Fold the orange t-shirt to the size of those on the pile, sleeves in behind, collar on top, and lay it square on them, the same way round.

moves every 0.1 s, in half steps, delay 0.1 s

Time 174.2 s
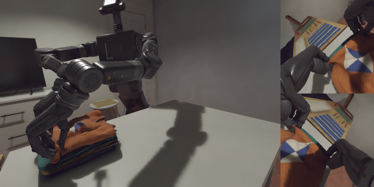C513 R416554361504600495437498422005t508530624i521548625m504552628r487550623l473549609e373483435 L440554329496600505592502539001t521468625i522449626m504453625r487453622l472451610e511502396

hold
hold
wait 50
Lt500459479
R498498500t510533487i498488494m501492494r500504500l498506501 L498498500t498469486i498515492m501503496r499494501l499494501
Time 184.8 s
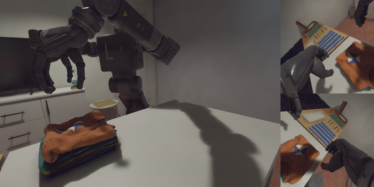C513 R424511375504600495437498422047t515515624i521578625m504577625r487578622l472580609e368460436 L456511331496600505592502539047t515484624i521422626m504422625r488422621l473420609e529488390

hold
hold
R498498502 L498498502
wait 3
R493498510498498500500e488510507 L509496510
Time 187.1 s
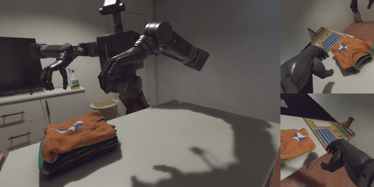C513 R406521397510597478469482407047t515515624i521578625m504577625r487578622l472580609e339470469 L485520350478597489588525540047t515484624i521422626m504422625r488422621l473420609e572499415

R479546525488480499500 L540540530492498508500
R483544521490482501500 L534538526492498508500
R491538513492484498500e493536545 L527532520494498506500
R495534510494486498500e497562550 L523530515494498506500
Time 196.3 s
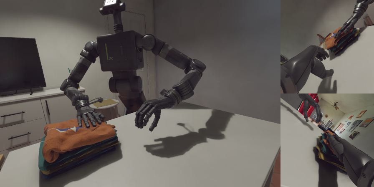C513 R448572379529586457548448429030t555604574i527643597m504653602r482645598l460623585e372532476 L504559364457585469577552537047t515484624i521422626m504422625r488422621l473420609e584513449

hold
hold
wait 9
R498484500l500499500
R496470498
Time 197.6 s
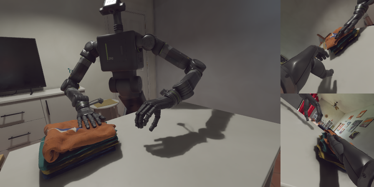C513 R448573379529586457548448429030t555604574i527643597m504653602r482645598l460623585e372532476 L504559364457585469577552537047t515484624i521422626m504422625r488422621l473420609e584513449

R494456496
R490454495l500501500
R483456491l500500501
R477456485l500501500
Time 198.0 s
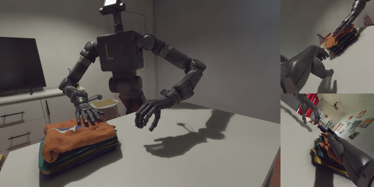C513 R447565378529586457548448429030t555604574i527643597m504653602r482645598l460623585e368529474 L504559364457585469577552537047t515484624i521422626m504422625r488422621l473420609e584513449

R471462480
R466466474
R460476468l500499500
R456482467
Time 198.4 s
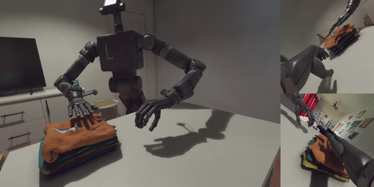C513 R441558374529586457548448429030t555604574i527643597m504653602r482645598l460623585e363522470 L504559364457585469577552537047t515484624i521422626m504422625r488422621l473420609e584513449

R454490465
R454494467
R454500467
R458502470
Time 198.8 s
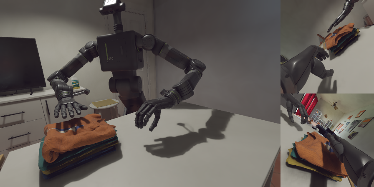C513 R433556367529586457548448429030t555604574i527643597m504653602r482645598l460623585e359514464 L504559364457585469577552537047t515484624i521422626m504422625r488422621l473420609e584513449

R467506476
R473506480
R479508485
R483508491
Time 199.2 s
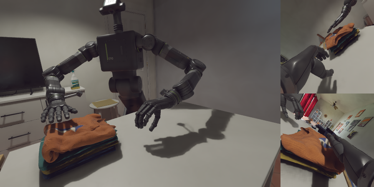C513 R427558363529586457548448429030t555604574i527643597m504653602r482645598l460623585e357509461 L504559364457585469577552537047t515484624i521422626m504422625r488422621l473420609e584513449

R490508497
R494508498
hold
hold
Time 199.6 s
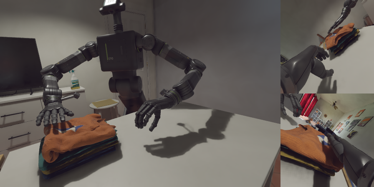C513 R425560361529586457548448429030t555604574i527643597m504653602r482645598l460623585e357506459 L504559364457585469577552537047t515484624i521422626m504422625r488422621l473420609e584513449

R500498502
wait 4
R500504502
R500508502502502498500
R500512502
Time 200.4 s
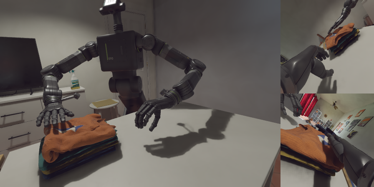C513 R425560361529586457548448429030t555604574i527643597m504653602r482645598l460623585e357507459 L504559364457585469577552537047t515484624i521422626m504422625r488422621l473420609e584513449

R498512502
R498512502
R498510502
R498510502
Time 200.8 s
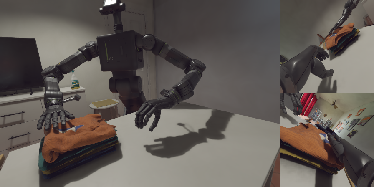C513 R425563361529586458547449428030t555604574i527643597m504653602r482645598l460623585e358508459 L504559364457585469577552537047t515484624i521422626m504422625r488422621l473420609e584513449

R498510502
R498512502
R498512500
R498512500
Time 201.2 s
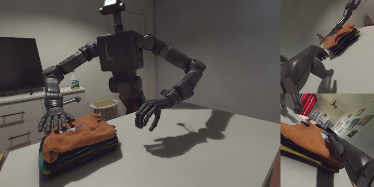C513 R425565361529586458547449428030t555604574i527643597m504653602r482645598l460623585e359509459 L504559364457585469577552537047t515484624i521422626m504422625r488422621l473420609e584513449

R500510502
R500510502
R498510502
R498512502
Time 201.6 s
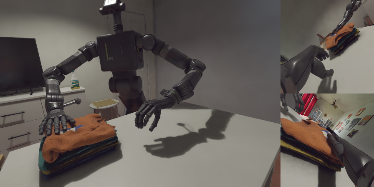C513 R425568361529586458547449428030t555604574i527643597m504653602r482645598l460623585e360510459 L504559364457585469577552537047t515484624i521422626m504422625r488422621l473420609e584513449

R498512502
R500512502
R498510500
R498512502
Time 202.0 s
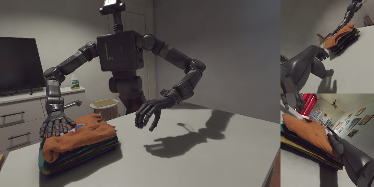C513 R425570361529586458547449428030t555604574i527643597m504653602r482645598l460623585e361511459 L504559364457585469577552537047t515484624i521422626m504422625r488422621l473420609e584513449

R498512500
R498512502
R498508500
hold
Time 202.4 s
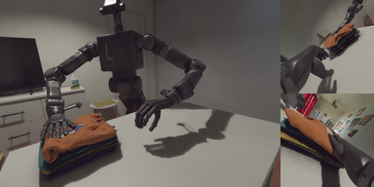C513 R425572361529586457547448428030t555604574i527644596m504653602r482645598l460623585e362512458 L504559364457585469577552537047t515484624i521422626m504422625r488422621l473420609e584513449

hold
hold
Rt501500500
Ri499499501
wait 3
Rm500500501
Rt499500501i500499501
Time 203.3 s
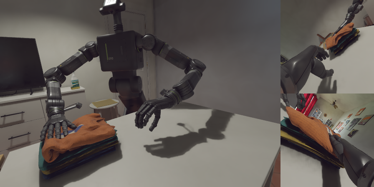C513 R425573361529586457547448428030t556604574i526643596m504654601r482645597l460623585e362512458 L504559364457585469577552537047t515484624i521422626m504422625r488422621l473420609e584513449

Rr500501500
Rm500500499
Ri500500501
R498494502t501500500m500501498
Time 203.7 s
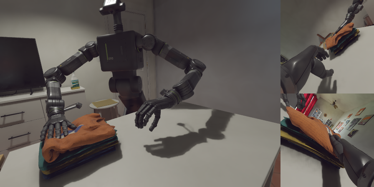C513 R425573361529586457547448428029t556604575i527644597m504653603r482646597l460623585e362512458 L504559364457585469577552537047t515484624i521422626m504422625r488422621l473420609e584513449

R498480502m500501498r500500499
R498464502t501499500
R498452502500502500500t501500500m500503496r500499500
R496450504500504500500t499500500m500503496
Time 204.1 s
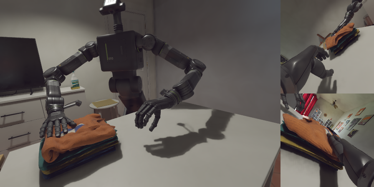C513 R425567361529586457547449428029t557603575i527643598m504651605r482645597l460623585e360511460 L504559364457585469577552537047t515484624i521422626m504422625r488422621l473420609e584513449

R494452508i500500499
R491452511498504500500t499501500
R489456515498504500500
R487464521500504500500m500503497
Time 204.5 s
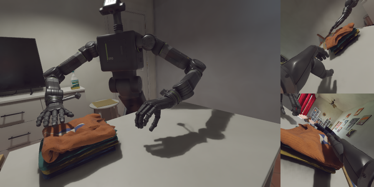C513 R424558363527586456545448427029t556604575i527643597m504651605r482644597l460623585e357512464 L504559364457585469577552537047t515484624i521422626m504422625r488422621l473420609e584513449

R481470525500504500500
R478480533500504500500m500503496
R472488540500504500500
R467494548500504500500m500500499
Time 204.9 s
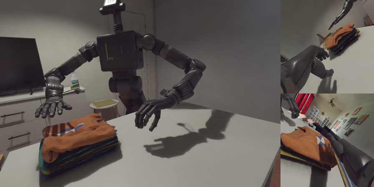C513 R420554369526586456543449426030t556604575i527643597m504654601r482644597l460623585e353512471 L504559364457585469577552537047t515484624i521422626m504422625r488422621l473420609e584513449

R463500552500504500500m500499501
R457506559500506500500
R456510565
R452512567500504500500
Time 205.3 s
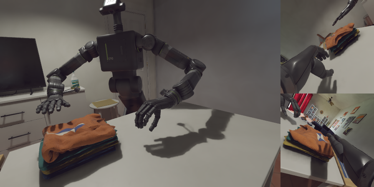C513 R412555380524586455540449424030t556604575i527643597m504653602r482644597l460623585e348513484 L504559364457585469577552537047t515484624i521422626m504422625r488422621l473420609e584513449

R452512569500504500500
R452512567
R456512565500502500500
R459510558500502500500
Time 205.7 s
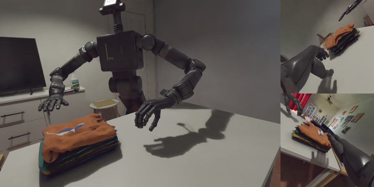C513 R402557393523586454539448424030t556604575i527643597m504653602r482644597l460623585e343510498 L504559364457585469577552537047t515484624i521422626m504422625r488422621l473420609e584513449

R463508552
R472504538500502500500
R485502519
hold
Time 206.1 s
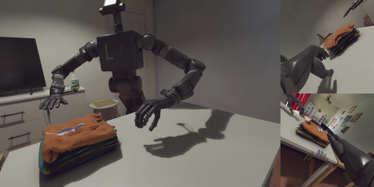C513 R397558401523586453538448423030t556604575i527643597m504653602r482644597l460623585e341507507 L504559364457585469577552537047t515484624i521422626m504422625r488422621l473420609e584513449

hold
hold
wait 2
R500500498
hold
